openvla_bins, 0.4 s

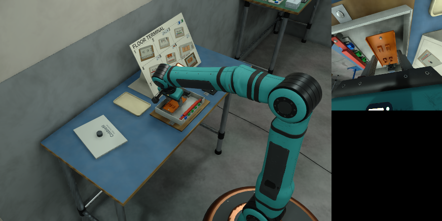R 45 -43 1458, 23 45 86, -80 -41 43, 55. Camera 1010, 0 -73 -69

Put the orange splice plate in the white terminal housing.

128 129 129 128 128 128 108
